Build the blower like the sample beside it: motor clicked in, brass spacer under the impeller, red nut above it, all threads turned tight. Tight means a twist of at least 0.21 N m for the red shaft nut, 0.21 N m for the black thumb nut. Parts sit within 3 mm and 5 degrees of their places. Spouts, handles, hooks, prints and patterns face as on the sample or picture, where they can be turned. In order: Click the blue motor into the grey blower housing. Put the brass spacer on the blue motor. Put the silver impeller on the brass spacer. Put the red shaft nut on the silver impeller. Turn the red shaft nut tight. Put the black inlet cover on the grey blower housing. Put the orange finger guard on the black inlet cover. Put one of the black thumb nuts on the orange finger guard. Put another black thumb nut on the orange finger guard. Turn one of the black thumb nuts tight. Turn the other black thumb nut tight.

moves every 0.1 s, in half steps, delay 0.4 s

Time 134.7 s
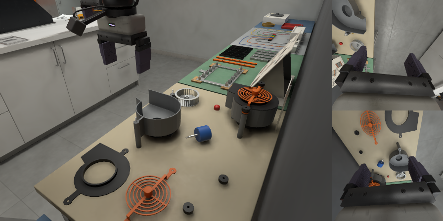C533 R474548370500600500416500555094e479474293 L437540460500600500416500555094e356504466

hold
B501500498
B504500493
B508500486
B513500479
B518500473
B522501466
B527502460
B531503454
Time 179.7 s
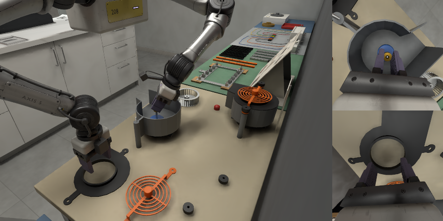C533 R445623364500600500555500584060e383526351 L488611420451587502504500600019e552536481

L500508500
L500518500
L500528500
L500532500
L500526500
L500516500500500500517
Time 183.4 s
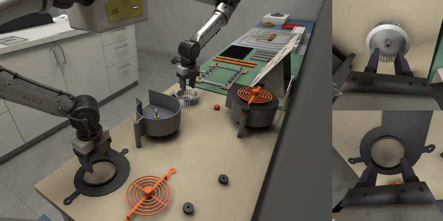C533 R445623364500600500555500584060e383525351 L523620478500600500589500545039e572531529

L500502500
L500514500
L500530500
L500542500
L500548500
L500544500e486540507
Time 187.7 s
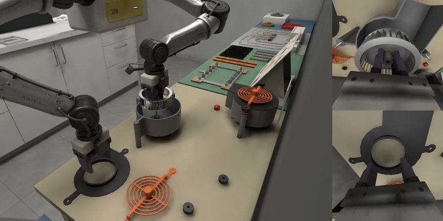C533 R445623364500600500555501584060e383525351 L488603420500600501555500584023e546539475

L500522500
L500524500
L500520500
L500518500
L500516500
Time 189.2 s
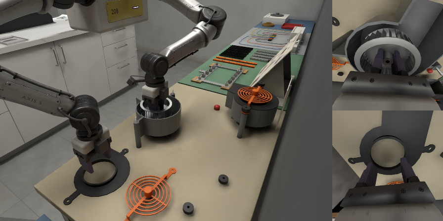C533 R445623364500600500555500584060e383525351 L488613420500600500555500583023e544544476

hold
L500502500
hold
hold
hold
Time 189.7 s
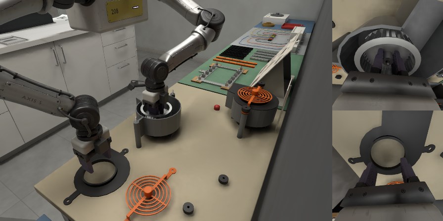C533 R445623364500600500555500584060e383525351 L488617420500600500555500583023e543547476

hold
hold
L500484500
L502464500
L509438504500498500500
L520422510
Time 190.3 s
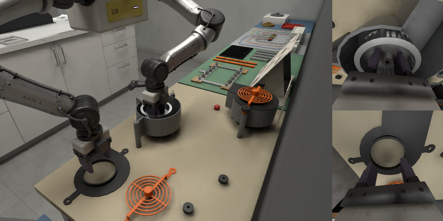C533 R445623364500600500555500584060e383525351 L488617420500600500555500583038e543547476

L548436528499496496500
L577464544497494493500
L592492553498494491500
L595508555498494491500
L593514555495492493500
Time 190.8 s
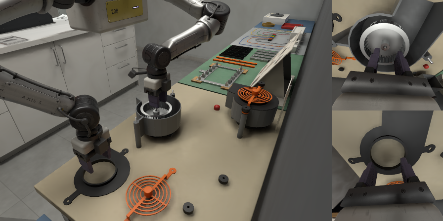C533 R445623364500600500555500584060e383525351 L493602423501600500554500584038e550538479

L593514553495492493500
L593516555498494491500
L593516553498494491500
L593514553495492493500
L592516553495492493500
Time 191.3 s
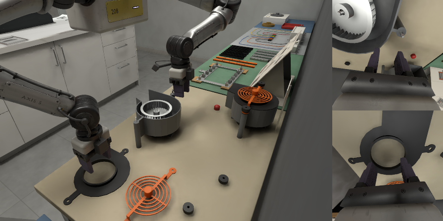C533 R445623364500600500555500584060e383525351 L519603438508600496548499588038e564533500

L590524552495494493500
L584538549495494493500
L566560539497494493500
L548574528499496496500
L524566515
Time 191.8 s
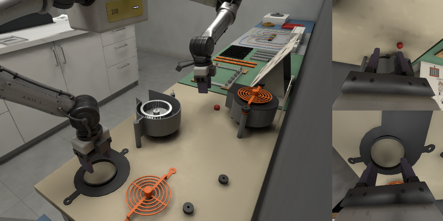C533 R445623364500600500555500584060e383525351 L546609453516598493542500591038e571530522

L509544506
L502522500
hold
hold
hold
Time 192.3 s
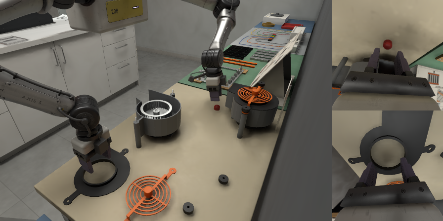C533 R445623364500600500555500584060e383525351 L555624459518598492540500592038e570537529

hold
L500508500
L498520500498498498500
L498532500
L498538500
L500534500
L500526500
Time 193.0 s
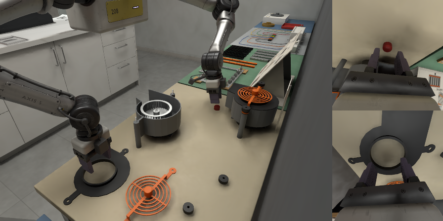C533 R445623364500600500555500584060e383525351 L555627459519598492539500592038e569539529

L500514500
hold
hold
L500500500500500500461
L500500500
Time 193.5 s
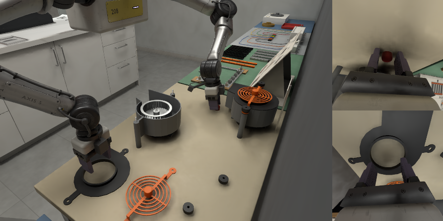C533 R445623364500600500555500584060e383525351 L555634459520598492539500592038e567544527

hold
hold
hold
hold
hold
hold
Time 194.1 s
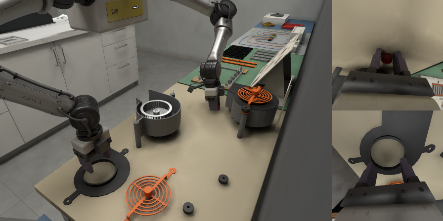C533 R445623364500600500555500584060e383525351 L555634459520598492539500592027e567544527

L500484500
L500464500
L498436498500498500500
L493416495500494502500
L474408485499480504500e513456494
L456416473501466504500e506470471
L435438459501452506500e496496450
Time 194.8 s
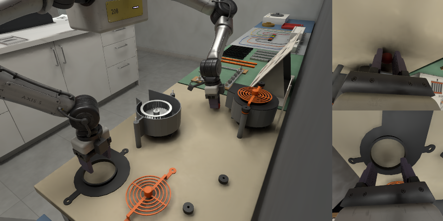C533 R445623364500600500555500584060e383525351 L554629459520598492539500592027e569540529

L418462449500440508500e485518432
L411478446501434506500
L411486446501434504500
L409490445501432504500
L409490445502432502500
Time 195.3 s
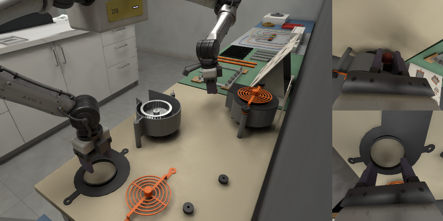C533 R445623364500600500555500584060e383525351 L541607450517599498503502600027e569535519

L409488445502432500500
L409488445502432500500
L411490446502432498500
L411490446505432497500
L413494446505434495500e432514423
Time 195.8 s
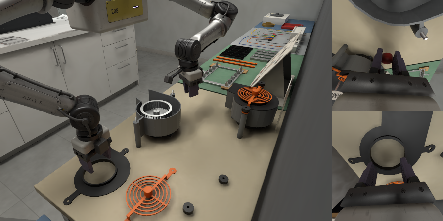C533 R445623364500600500555501584060e383525351 L516604435512599509443499582027e558546497

L418498451505438495500e437500428
L442508464503456495500e450502451
L467514479501474496500
L487512493500488498500
hold
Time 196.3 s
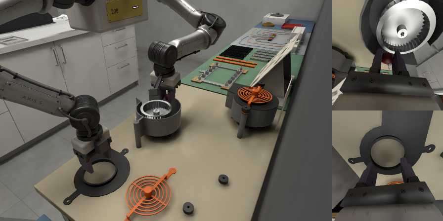C533 R445623364500600500555501584060e383525351 L494602422507598518408499539027e540551476

hold
hold
L502512500500500502500
L500524502
L500526502
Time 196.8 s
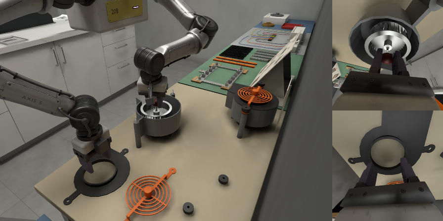C533 R445623364500600500555500584060e383525351 L488604418506598520403501522027e535553473

L500522500
L500518500
L500514500
L500508500
hold
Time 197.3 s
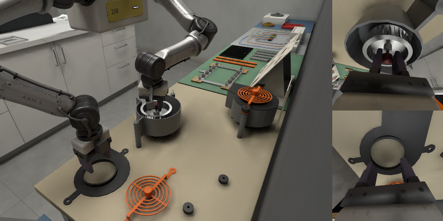C533 R445623364500600500555500584060e383525351 L488609418505598520403500522027e534555474

hold
L500506502500516500500
L498506502500532502500
L498506502500540502500
L498506502500540500500
L498506502500540500500
